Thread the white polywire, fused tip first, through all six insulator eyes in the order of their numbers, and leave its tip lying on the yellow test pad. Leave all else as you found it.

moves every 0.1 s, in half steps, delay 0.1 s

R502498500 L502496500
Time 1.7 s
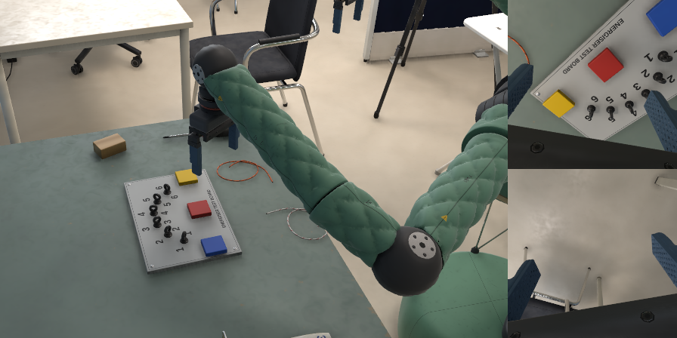C537 R576685676500600500440500420110e669647759 L488694516500600500440500420110e575684436

hold
L502496502
R504496501 L501498504498498502500
L499500506499496504500
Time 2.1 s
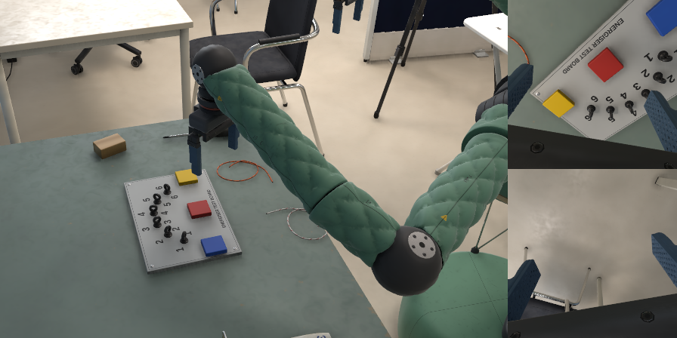C537 R575686676500600500440500420110e669647759 L488694516500600500440500420110e575684436

L497500508497496504500
L495500509497496504500
L493502511495494507500
L492504513495494509500
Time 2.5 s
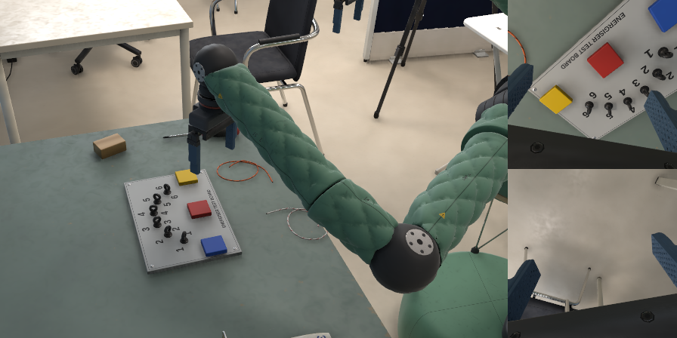C537 R576685676500600500440500420110e669647759 L486695517497600497443496418110e574683436

L490502515495492509500
L488502518493490511500
L486504520494490513500
L484504520494490515500
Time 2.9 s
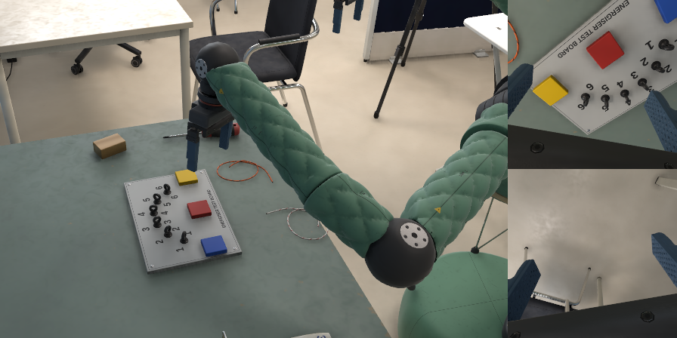C537 R576685676500600500440500420110e669647759 L483696521490599492449488415110e572681438

L484504520494490515500
L483504522492490517500
L481502523492490519500
L481500525495488521500
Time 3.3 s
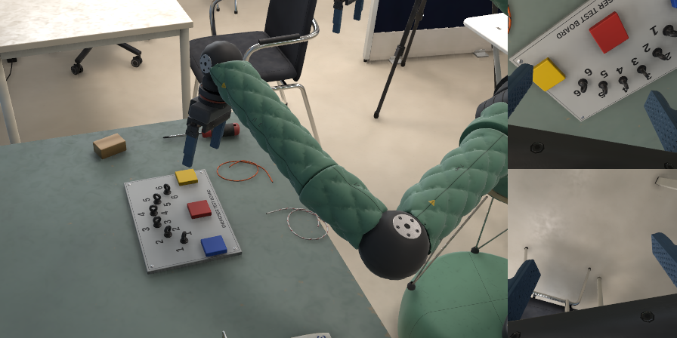C537 R576685676500600500440500420110e669647759 L479698526479597486458478412110e569679440

L481500527495488523500
Re491504495 L479500525493488523500e482472516
L477498527495488525500e482468518
L474492530494488533500e484460518
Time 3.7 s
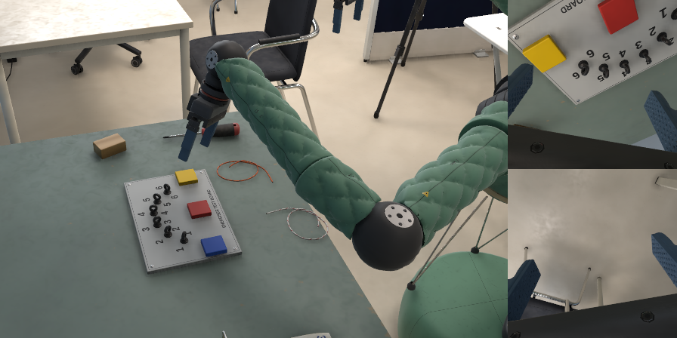C537 R576685676500600500440500420110e669647759 L475699530467592480469469410110e567676442

L472490534495488537500
L474488532497488537500
L479488529498490534500e486460518
L481488527500494532500e488456518
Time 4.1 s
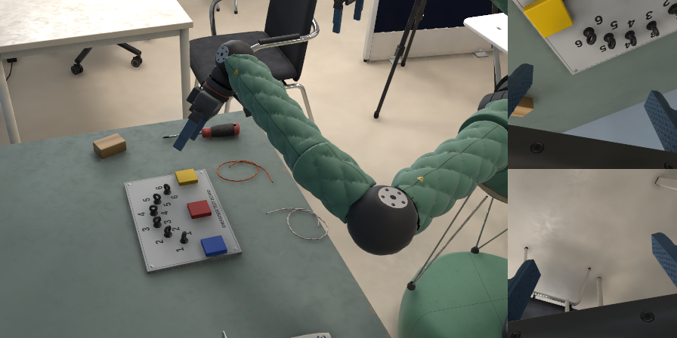C537 R576685676500600500440500420110e669647759 L468698537447581473486461409110e564670445

L483482526500496534500e492456513
L485480526503496536500e492456515
L487478526503498536500e494454515
L489476526505502536500e496450517
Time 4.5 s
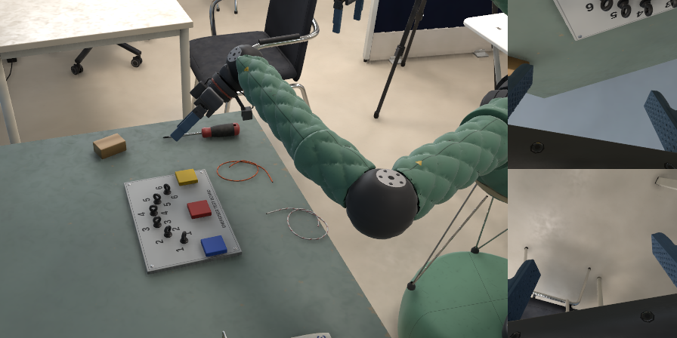C537 R576685676500600500440500420110e669647759 L464695543429565471500460408110e563662447

L491474525507504535500e498446516
L495474523506504533500e500450512
L499474522507508535500e502446514
L503476522508510533500e507444509
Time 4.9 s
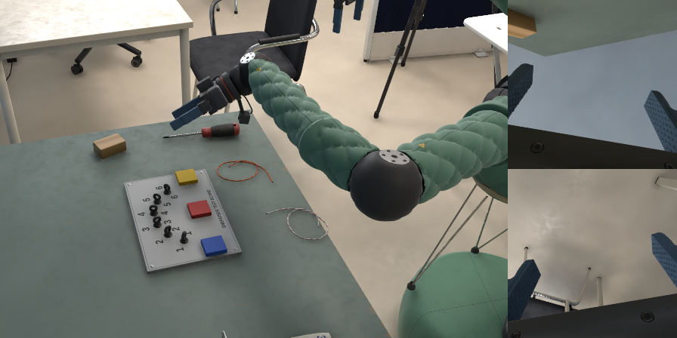C537 R576685676500600500440500420110e669647759 L462690548414545476508465407110e564654448

L506474519510512531500e509442511
L512476517510514529500e513444508
L514474514509516527500e517446504
L516476512509520525500e518454502
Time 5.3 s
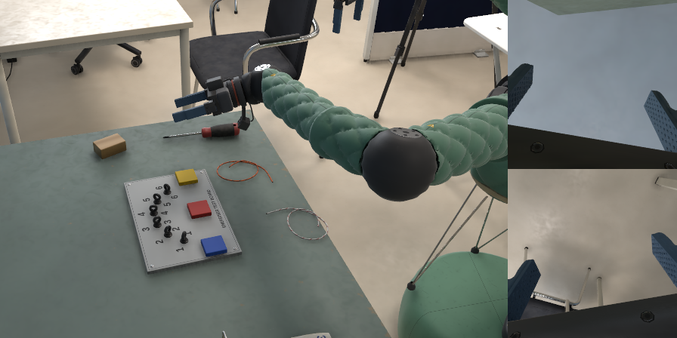C537 R576685676500600500440500420110e669647759 L463686553404525487506474404110e567643448

L514478512505522522500e520462497
L512476513500526518500e519476494
L508474513494528517500e521488487
L504472514486532516500e520500483
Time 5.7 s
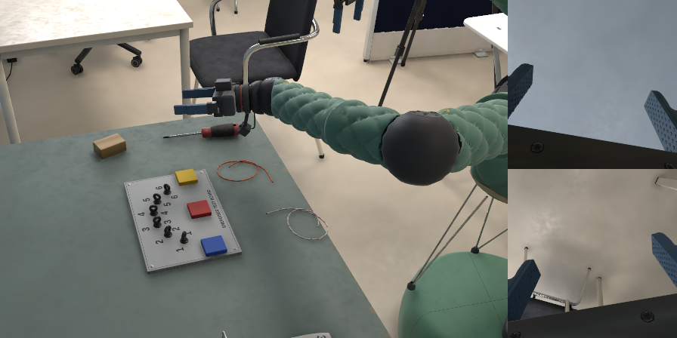C537 R576685676500600500440500420110e669647759 L465681556401510505492476403110e573634447

L500472516480532515500e516514482
L498470516476532515500e514522480
L498474518470532516500e511530478
L498474518464532519500e509534479
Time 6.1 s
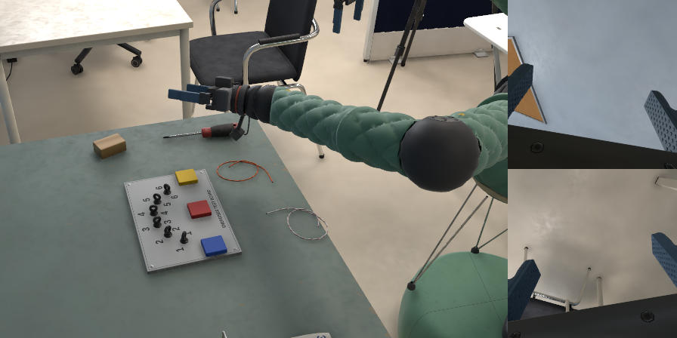C537 R576685676500600500440500420110e669647759 L464676559404501529473459413110e580633442

L500478518462532519500e507536479
L504484516460532521500e506536481
L508490513460532521500e504542481
L509496511460530521500e504542481
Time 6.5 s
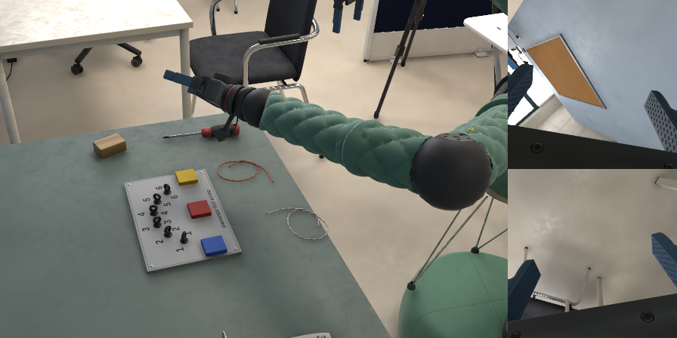C537 R576685676500600500440500420110e669647759 L464673563414500551463431438110e584638437

L511502509459530523500e500542486
L513508504457528524500e500542486
L514514502457528524500e498542488
L518520502458528521500e499536490
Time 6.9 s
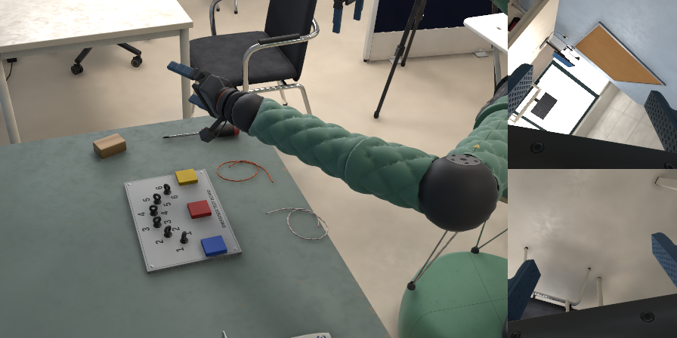C537 R576685676500600500440500420110e669647759 L466674564425504566466412467110e587644433

L518524498458528519500e497536492
L522526495460528515500
L524530495463528513500
L526530495467526508500
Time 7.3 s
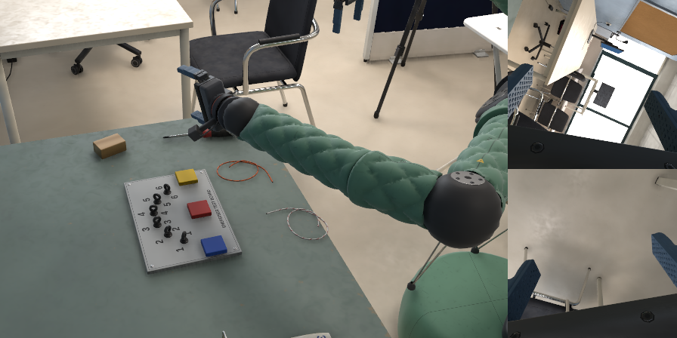C537 R576685676500600500440500420110e669647759 L470681564441519578478403507110e589650430

L530530494468526502500e494528497
L533528492471524498500e494530497
L537528489473522495500e494534497
L539526487475518491500e492532499
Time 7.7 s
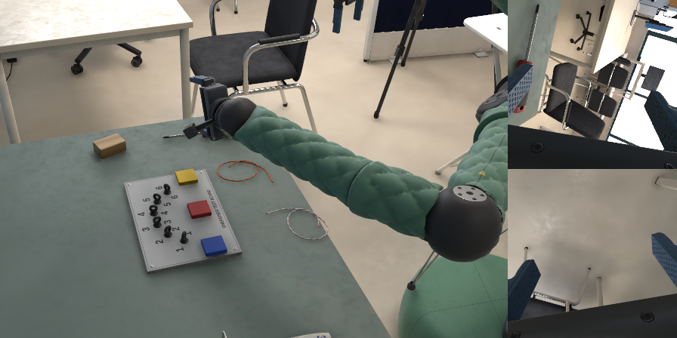C537 R576685676500600500440500420110e669647759 L476689562456537582483407533110e590656428

L538524485474516487500e492530499
L538524483474514487500e490528501
L536524479474512487500e490526501
L533520476474510485500e486526504
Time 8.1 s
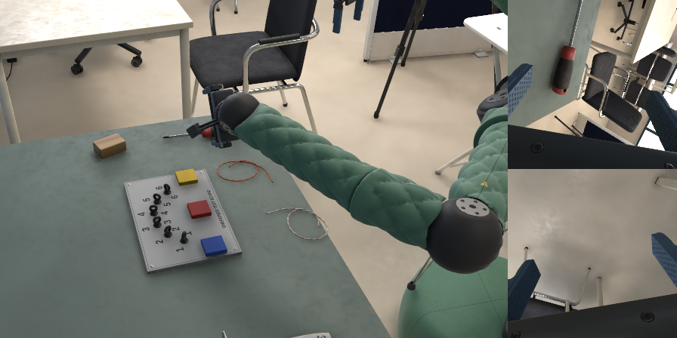C537 R576685676500600500440500420110e669647759 L484695558469556577480417552110e591660427

L533520472474510485500e486526504
L530518468474508487500e490526501
L528516466474506489500e488524504
L526514464474504489500e488524504
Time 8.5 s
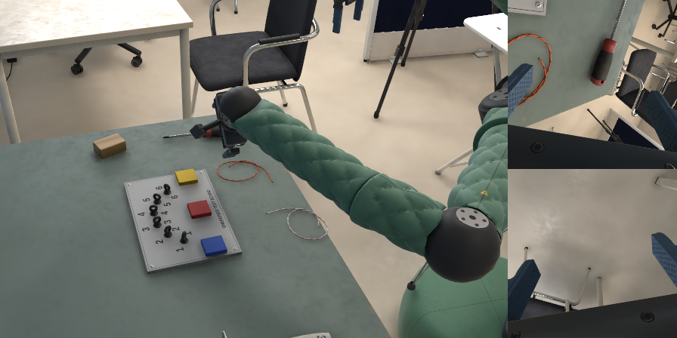C537 R576685676500600500440500420110e669647759 L490700552480572566476431568110e591665426

L525512462474502489500e487522506
L522508465476500489500e487516506
L520506463476500489500e487514506
L517506462477500491500e487516506
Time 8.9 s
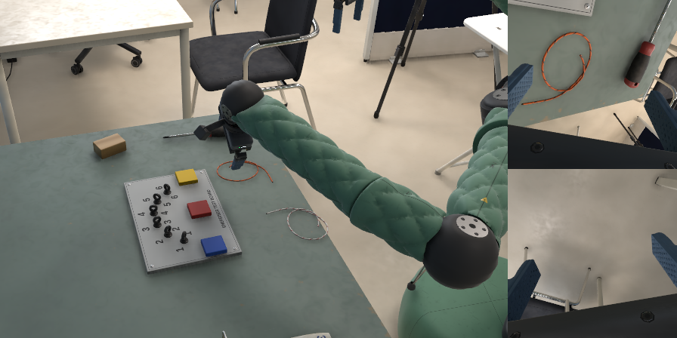C537 R576685676500600500440500420110e669647759 L495703544487585552472447580110e591668426

L517502462477500493500e487518506
L518500463477498493500e483520508
L516498464477496493500e487516506
L514496464479496493500e485510508
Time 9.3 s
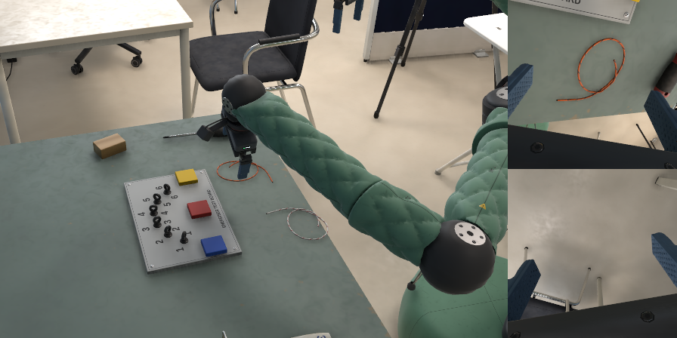C537 R576685676500600500440500420110e669647759 L498704535492593536468463587110e590671426

L514496464479496495500e485514508
L512494468481496496500e485514508
L510494470483496494500
L510492470483496494500
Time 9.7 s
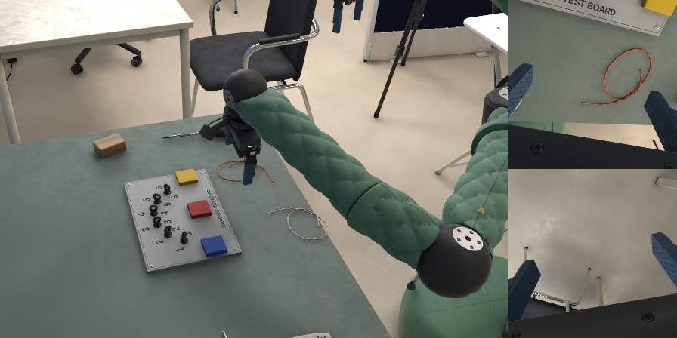C537 R576685676500600500440500420110e669647759 L500704527495597522464478591110e590674426

L511492472485496496500e487506508
L511492474486496498500e489512505
L509490477486496498500e485512508
L508490481488496498500
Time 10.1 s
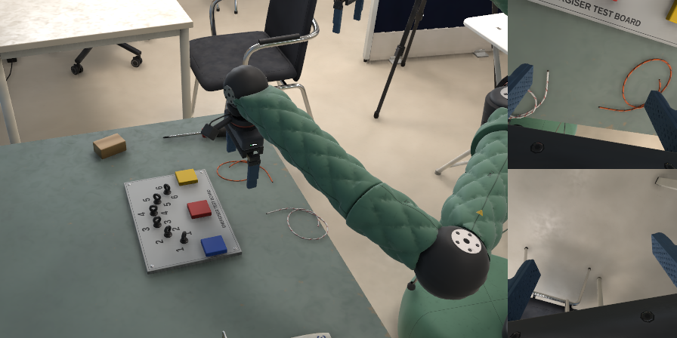C537 R576685676500600500440500420110e669647759 L502703521498599511461489591110e589675426

L508492483490496497500
L506492485492498499500
L506492487492498499500
L506492487494498499500
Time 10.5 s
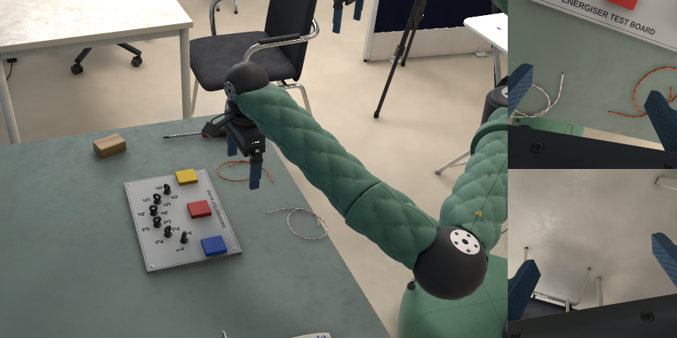C537 R576685676500600500440500420110e669647759 L503702518499600504459496591110e589675426

L505492491496498499500e489508505
L505494493496498499500
hold
hold
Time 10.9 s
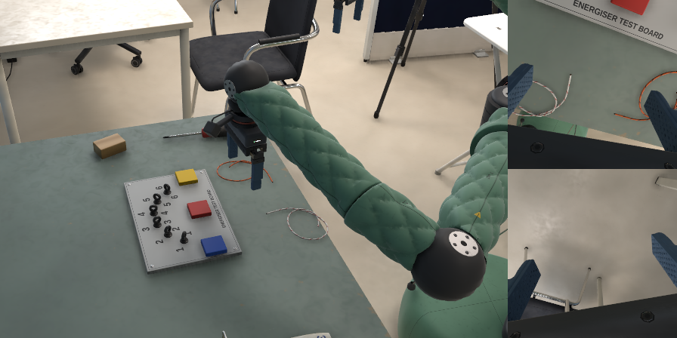C537 R576685676500600500440500420110e669647759 L503701516500600500457500590110e588676427

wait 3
L504492499
hold
hold
L504496501
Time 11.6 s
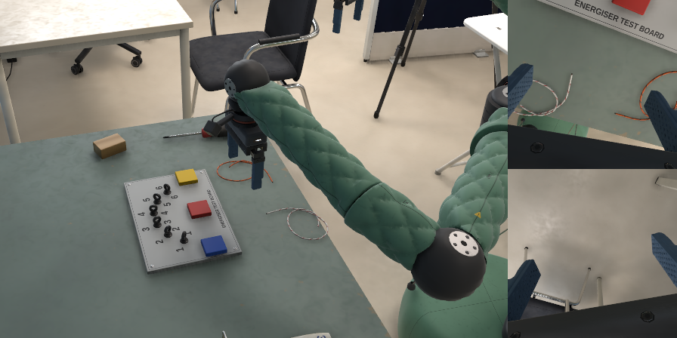C537 R576685676500600500440500420110e669647759 L503701516500600500457500590110e588676427

hold
L504496499500500500460
L512506500500500500460
L523520503500500500460
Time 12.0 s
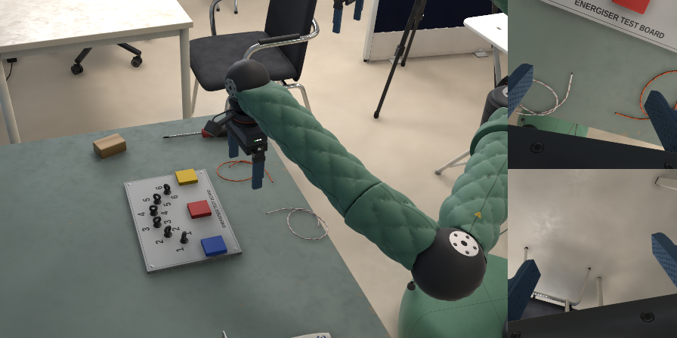C537 R576685676500600500440500420110e669647759 L504701516500600500457500590110e588676427

L535532506500500502460
L547544506500500502460
L551548504500498500460
L549548506500498500479e525502487
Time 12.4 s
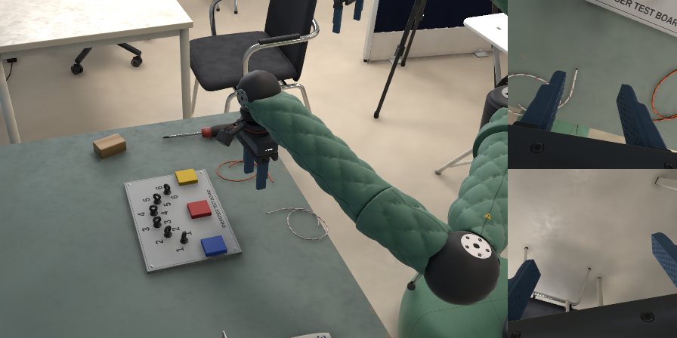C537 R576685676500600500440500420110e669647759 L511708517500600500457500590041e594675424

L547546506e519504492
L541540505
L533530504
L525520503
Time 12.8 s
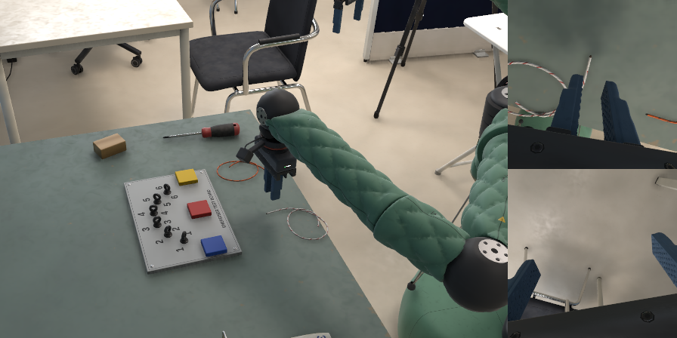C537 R576685676500600500440500420110e669647759 L520719518500600500456500590020e600675420

L514508502
hold
hold
hold
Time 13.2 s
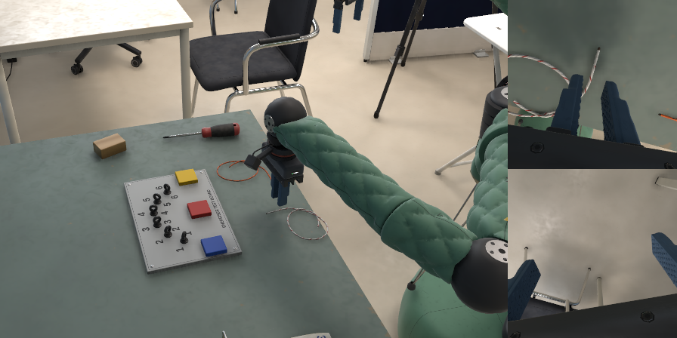C537 R576685676500600500440500420110e669647759 L523722518500600500456500590020e602675420

L506510501500508500496
L508524501500516500500
L506528501500512500500
L504522501
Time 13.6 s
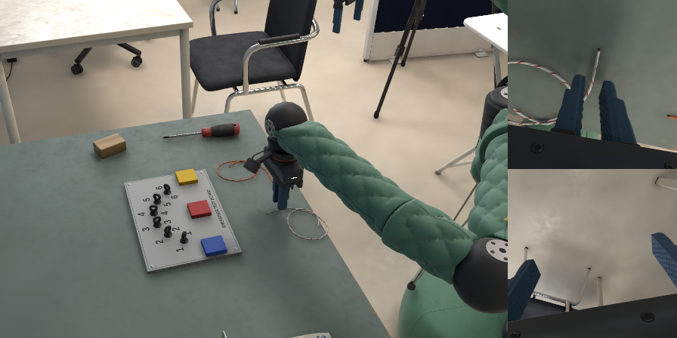C537 R576685676500600500440500420110e669647759 L524725518500600500462500592016e603675419

L504518501
L502514500
hold
hold
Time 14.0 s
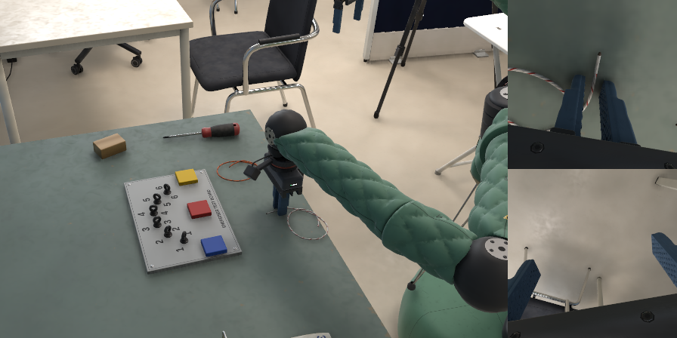C537 R576685676500600500440500420110e669647759 L524730518500600500463500593016e603674419

hold
R502498500 L502500500500500500484
L502498500
hold
hold
